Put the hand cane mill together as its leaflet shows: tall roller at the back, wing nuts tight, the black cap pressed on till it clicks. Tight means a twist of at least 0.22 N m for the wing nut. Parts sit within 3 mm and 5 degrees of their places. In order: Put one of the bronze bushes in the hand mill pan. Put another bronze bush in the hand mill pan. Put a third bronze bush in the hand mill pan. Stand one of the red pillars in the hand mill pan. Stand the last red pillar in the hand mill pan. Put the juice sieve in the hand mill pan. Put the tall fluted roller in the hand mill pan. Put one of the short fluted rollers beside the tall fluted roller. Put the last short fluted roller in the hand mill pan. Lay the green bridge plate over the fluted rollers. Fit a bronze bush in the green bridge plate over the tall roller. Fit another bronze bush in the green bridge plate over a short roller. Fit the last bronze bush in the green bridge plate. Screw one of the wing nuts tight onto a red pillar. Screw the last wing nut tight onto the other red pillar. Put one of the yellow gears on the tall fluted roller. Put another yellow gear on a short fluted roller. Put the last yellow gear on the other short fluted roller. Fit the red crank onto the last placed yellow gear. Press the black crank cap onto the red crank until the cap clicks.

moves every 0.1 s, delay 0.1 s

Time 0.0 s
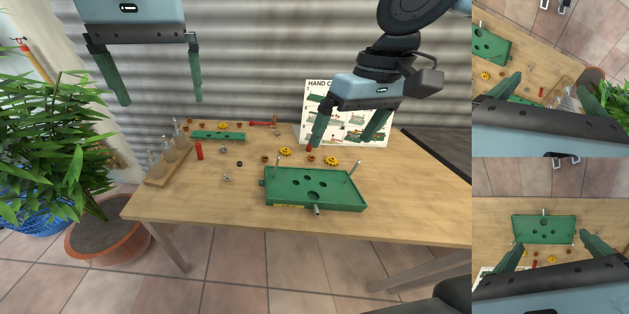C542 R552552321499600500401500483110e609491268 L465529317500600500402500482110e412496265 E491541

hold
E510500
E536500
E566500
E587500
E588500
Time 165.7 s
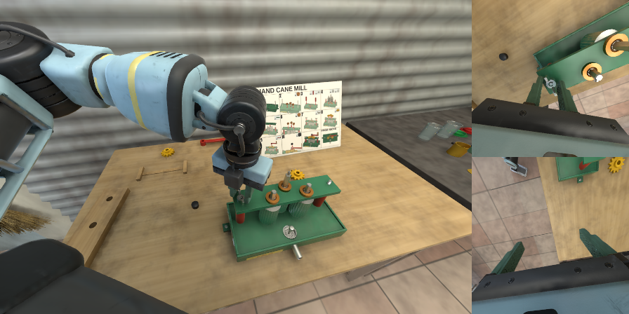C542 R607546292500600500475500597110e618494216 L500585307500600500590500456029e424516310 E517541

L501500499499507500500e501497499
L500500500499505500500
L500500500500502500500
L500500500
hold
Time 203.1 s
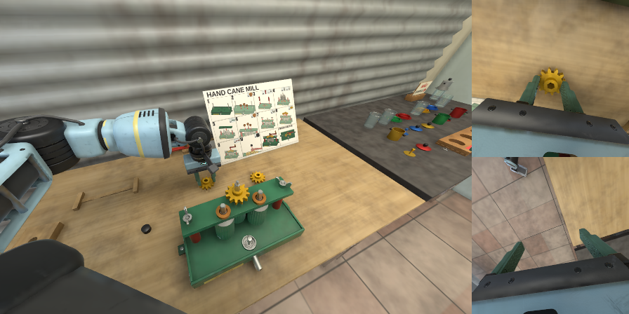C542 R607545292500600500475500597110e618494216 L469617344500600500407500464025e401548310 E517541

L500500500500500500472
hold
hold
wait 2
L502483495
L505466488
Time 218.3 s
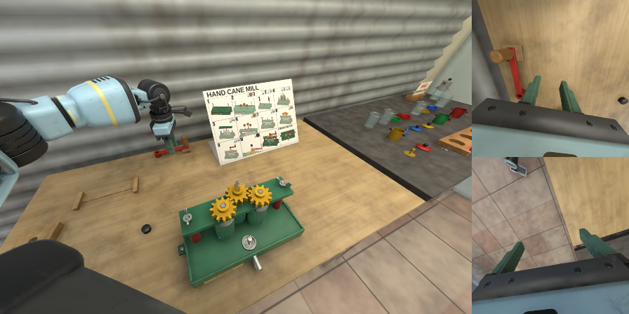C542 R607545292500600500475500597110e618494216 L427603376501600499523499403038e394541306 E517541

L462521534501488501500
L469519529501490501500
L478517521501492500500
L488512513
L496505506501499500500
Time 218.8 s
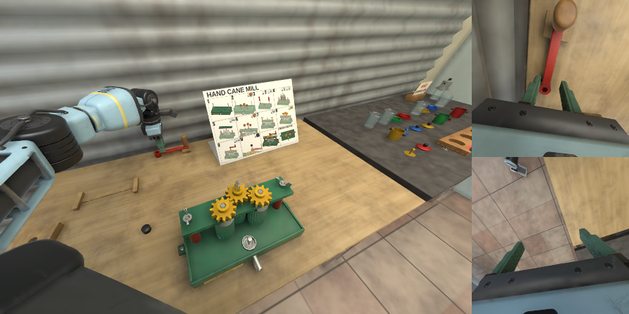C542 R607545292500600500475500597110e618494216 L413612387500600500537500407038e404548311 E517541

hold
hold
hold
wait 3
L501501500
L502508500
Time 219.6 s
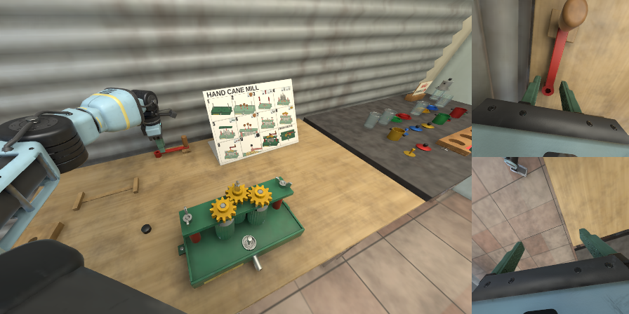C542 R607545292500600500475500597110e618494216 L413612387500600500537500407038e405548311 E517541

L502515500500499500500
L501516500
L501513501
L500508500
hold
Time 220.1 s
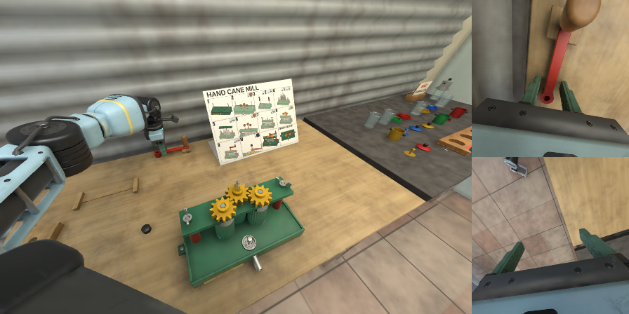C542 R607545292500600500475500597110e618494216 L414619387500600500537500407038e406552311 E517541

hold
L500500500500500500462
hold
hold
hold
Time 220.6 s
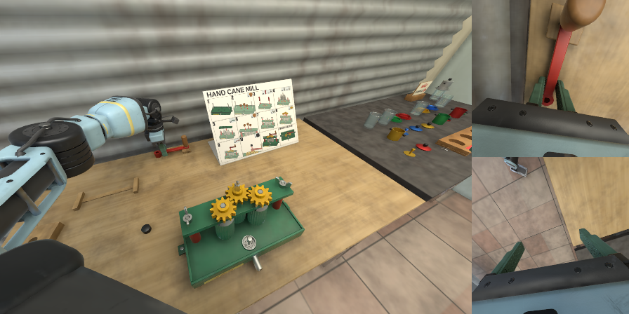C542 R607545292500600500475500597110e618494216 L414619387500600500537500407018e406552311 E517541

hold
hold
L504484496
L510470491
L520470482e478477492
L529477474e478482491
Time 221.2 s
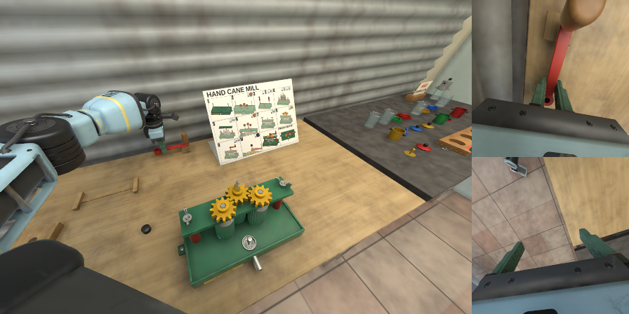C542 R607545292500600500475500597110e618494216 L417611385500600501537501407017e399545309 E517541

L535478469499499500500e481485490
L540477466
L542476464
L543476463
L543476463500499499500
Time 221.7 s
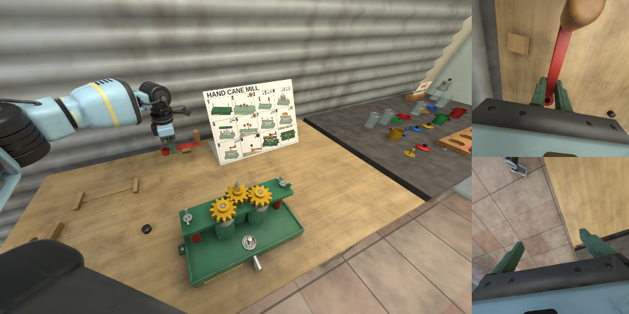C542 R607546292500600500475500597110e618494216 L441597365499600500538501408017e392538305 E517541

L543476463
L543476463e510485503
L544475463e515483505
L544476463499499500500e516486505
L544476463e520485506
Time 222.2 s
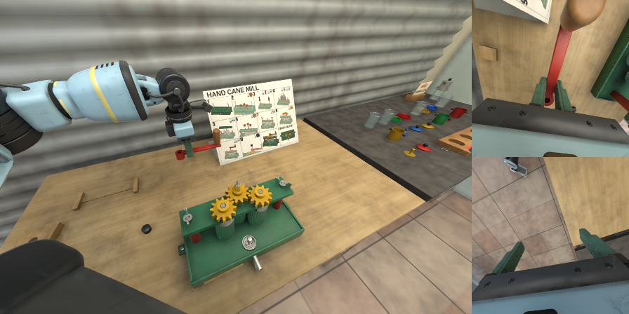C542 R607545292500600500475501597110e618494216 L462585347500600501539501408017e398530306 E517541

L543476463e523484506
L542476463e527483506
L543476463e529483505
L543476463500499499500e532482504
L542479463e533482502
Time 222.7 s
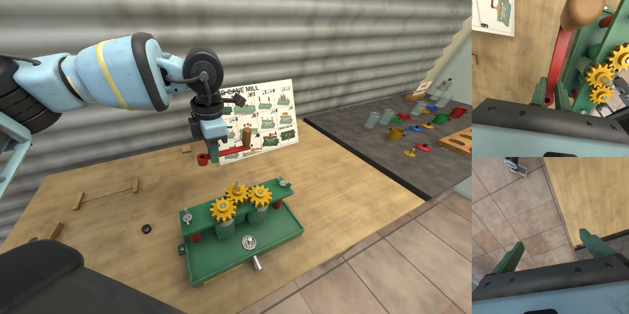C542 R607545292500600500475501597110e618494216 L486572327500600500540500408017e413521310 E517541

L542482463
L536491469
L525502479
L513508490
hold
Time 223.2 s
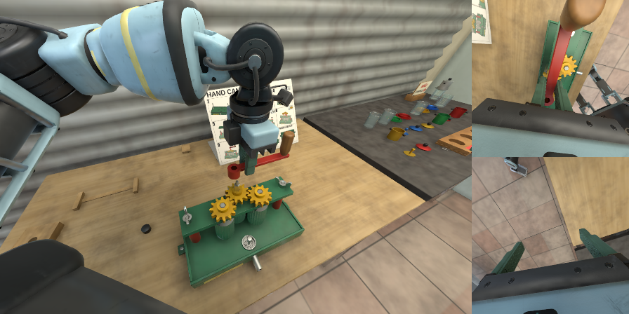C542 R607545292500600500475500597110e617494216 L505568311500600500541500409017e428516310 E517541

L500501500500499500500
hold
hold
hold
hold
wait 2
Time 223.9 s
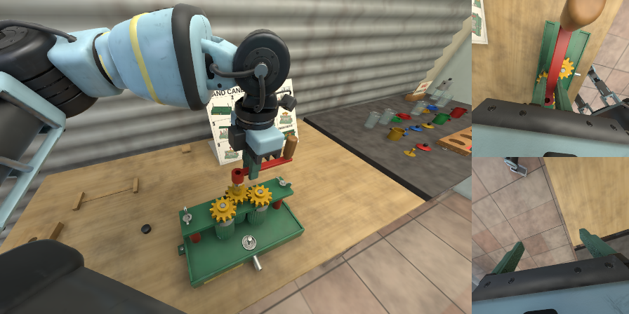C542 R607545292500600500475500597110e618494216 L505568311500600500541500409017e428517311 E517541

hold
L500501500
L501503501
L501504502500501499500
L501505502
L500505501
L500504500
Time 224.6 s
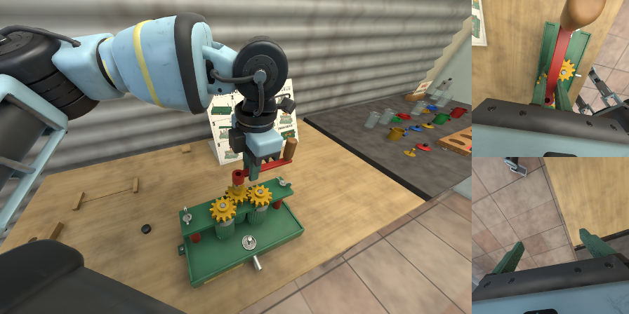C542 R607545292500600500475500597110e618494216 L505571312500600500541500409017e428518311 E517541

L500503500
L500503500
L500504500
L500505500
L500505500
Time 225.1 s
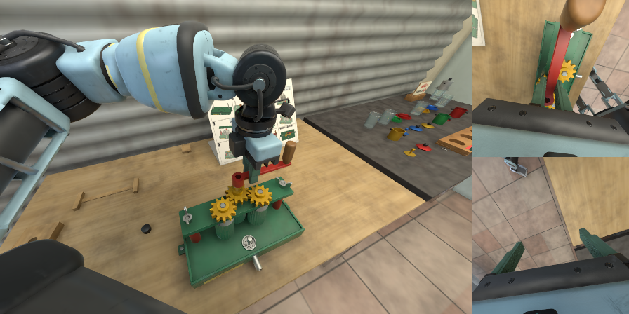C542 R607545292500600500475500597110e618494216 L505573312500600500541500409017e428519312 E517541

L500505500
L501506501
L501506501
L501506501
L501505501
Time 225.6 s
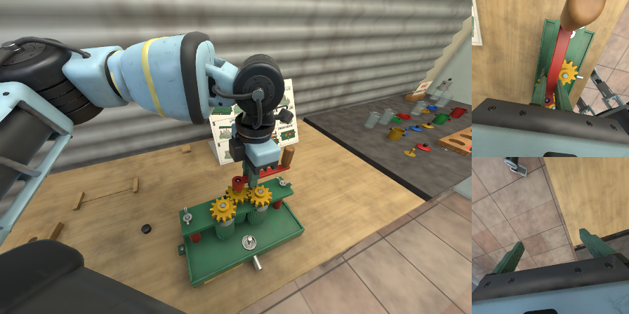C542 R607545292500600500475500597110e618494216 L505576312500600500541500409017e428521312 E517541

L501505501
L501504501
L501503501500500500513
hold
L500501500
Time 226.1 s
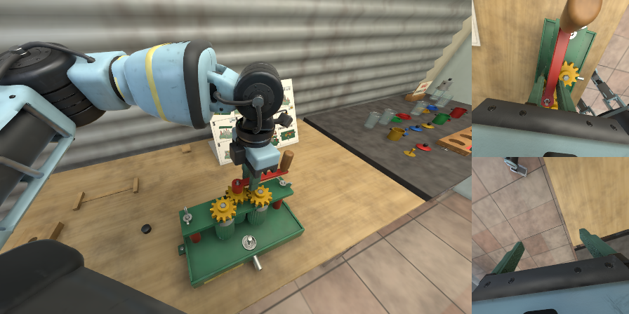C542 R607545292500600500475500597110e618494216 L505578312500600499541500409030e428522312 E517541

hold
hold
hold
L498481500
L491465499500500500512e491481493
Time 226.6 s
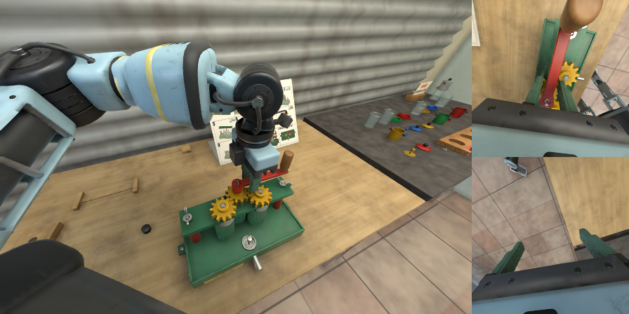C542 R607545292500600500475500597110e618494216 L505575312500600500541500409030e428520312 E517541

L471469496
L449485493
L438502493
L437513493500500500500
L437520493e438517479
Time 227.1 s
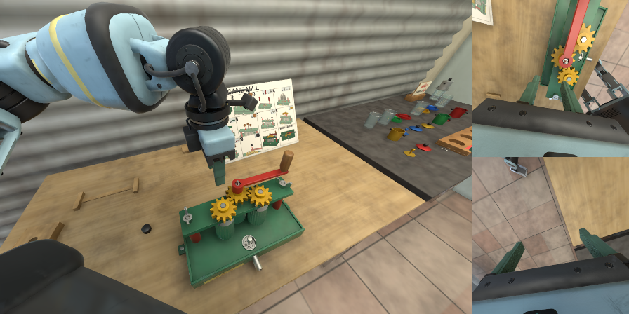C542 R607545292500600500475500597110e618494216 L476570308501600500541500409042e402520305 E517541

L439524493
L443532493
L449540494
L456547494
L460552495
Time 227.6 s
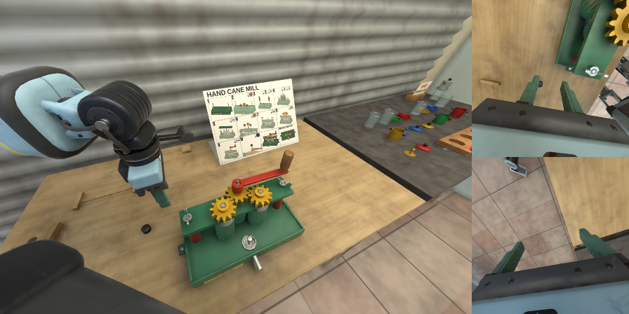C542 R607545292500600500475500597110e618494216 L450588304501600500541500409042e374535289 E517541

L462552495e469524467
L463550495
L472540497
L482529498
L491515499
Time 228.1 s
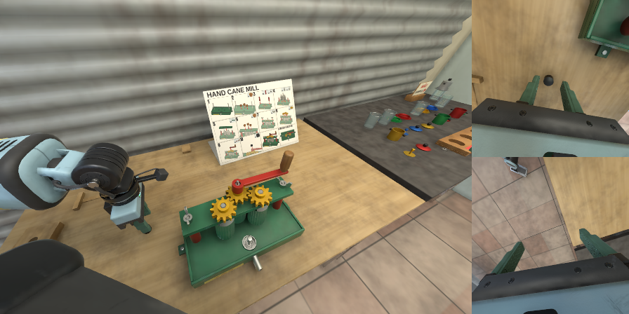C542 R607545292500600500475500597110e618494216 L433612302500600500541500409042e362546274 E517541

hold
L500500500
hold
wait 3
L500506499
L500513498
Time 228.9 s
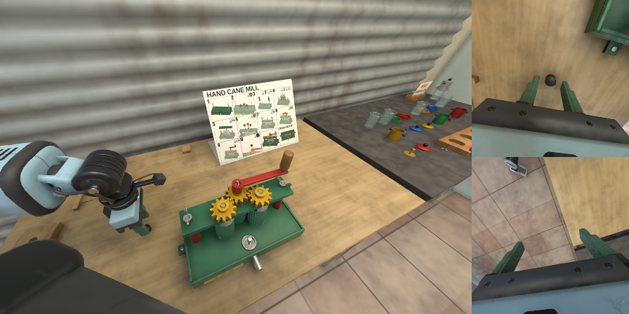C542 R607545292500600500475500597110e618494216 L432615301500600500541500409042e361547274 E517541

L499514499
L499511500
L500506500
hold
hold
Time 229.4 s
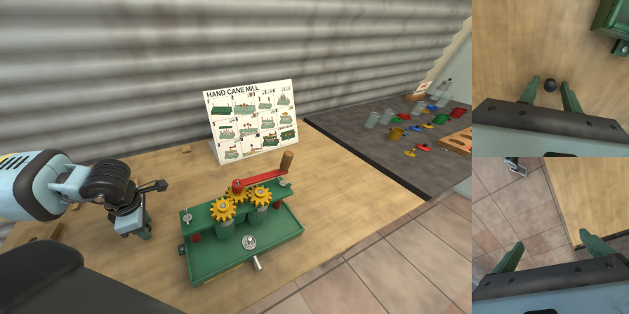C542 R607545292500600500475500597110e618494216 L432619301500600500541500409042e361548274 E517541

L500500500500500500460
L500500500500500500460
L500500500500500500460
L500500500500500500473
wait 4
L506485500
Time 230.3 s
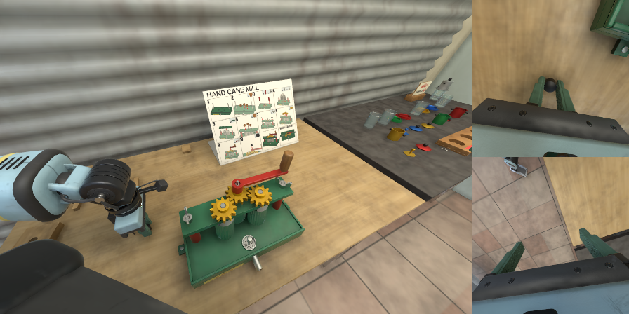C542 R607545292500600500475500597110e618494216 L432619301500600500541500409023e361548274 E517541

L513469501
L523459503500499500500e513484521
L532455503
L536452504
L536452503
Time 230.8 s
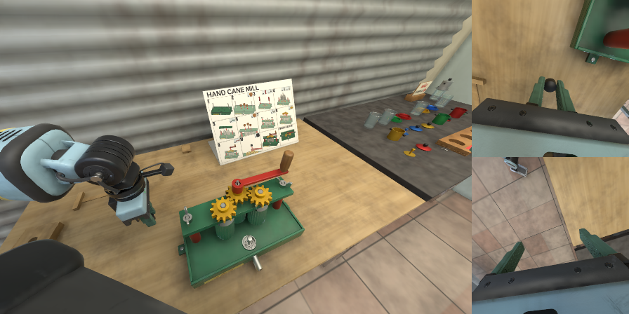C542 R607545292500600500475500597110e618494216 L445597303500600500542500409023e370539286 E517541

L536454503500499500500
L538455504
L543460505e542469525
L549468505
L553475505500499500500
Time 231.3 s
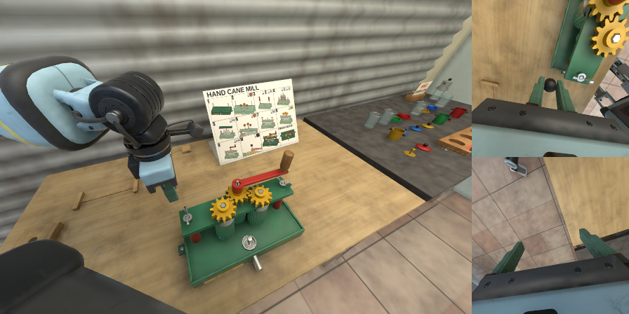C542 R607545292500600500475500597110e618494216 L465576305500600500542500409023e391524301 E517541

L556480505
L556484505
L553488505500499499500e552486510
L539498504
L524507503
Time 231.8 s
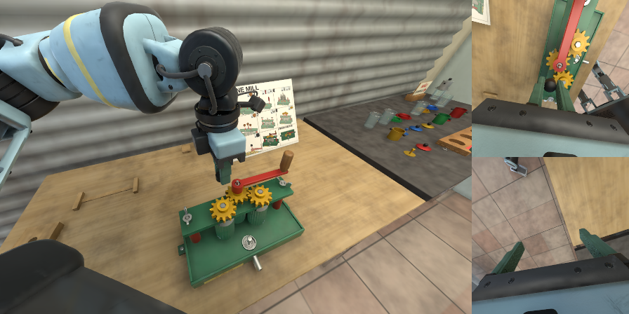C542 R607545292500600500475500597110e617494216 L496567309500600500544500410023e419516309 E517541

L510507502
L502503501
hold
hold
hold
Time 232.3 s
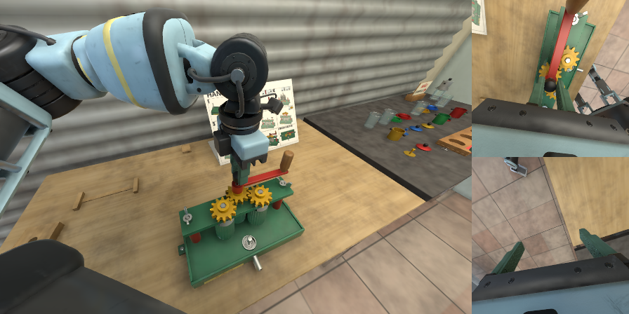C542 R607545292500600500475500597110e618494216 L499569309500600500544500410023e422517310 E517541

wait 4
L500501500
L500503500
L500505500
L500505500
L500504500
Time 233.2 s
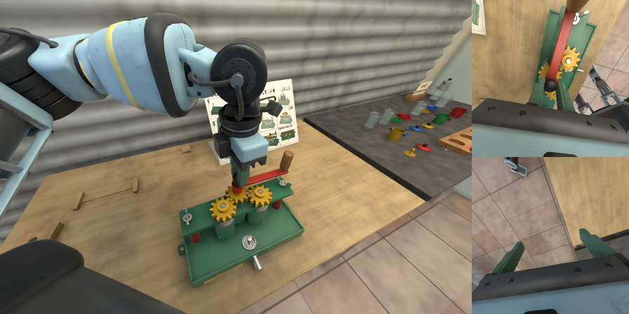C542 R607545292500600500475500597110e618494216 L499571309500600500544500410023e422518310 E517541

L500503500
L500503500
L500505500
L500506500
L500505501
